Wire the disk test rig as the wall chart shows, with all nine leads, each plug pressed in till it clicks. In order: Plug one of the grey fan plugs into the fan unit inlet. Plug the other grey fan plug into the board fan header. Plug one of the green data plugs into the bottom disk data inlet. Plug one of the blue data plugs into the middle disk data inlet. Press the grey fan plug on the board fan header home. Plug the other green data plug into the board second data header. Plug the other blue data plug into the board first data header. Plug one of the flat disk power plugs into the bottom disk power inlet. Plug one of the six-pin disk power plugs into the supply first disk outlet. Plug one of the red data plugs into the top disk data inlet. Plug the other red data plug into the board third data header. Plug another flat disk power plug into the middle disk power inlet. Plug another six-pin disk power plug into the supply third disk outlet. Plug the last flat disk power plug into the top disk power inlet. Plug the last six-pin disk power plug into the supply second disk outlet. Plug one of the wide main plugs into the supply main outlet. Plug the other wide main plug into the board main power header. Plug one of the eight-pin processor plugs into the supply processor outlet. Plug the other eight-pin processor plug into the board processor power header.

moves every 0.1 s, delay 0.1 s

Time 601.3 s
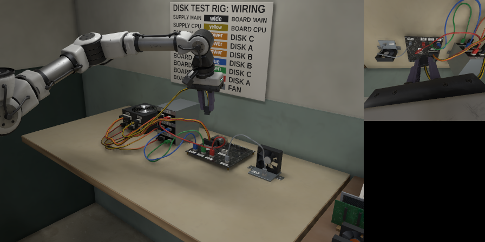C520 R525585518517594529414500551020e426536523

R540531539517515489500e505520504
R534545525511511492500e509527503
R523556512507507494500e509533504
R511559503e506531504
R504553500e504527503
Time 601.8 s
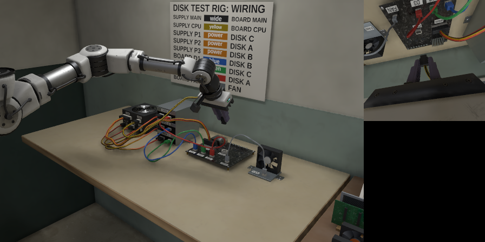C520 R540605531537582543425500567020e430548525

R501541500e504519501
R500529500500501500500
R500514500
hold
R500500500
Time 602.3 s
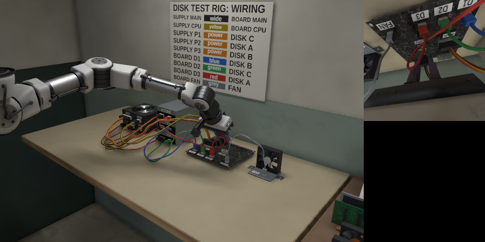C520 R540620531539582542426500568020e431554526

hold
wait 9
R500501500
R500506500
R501512500
R501513500
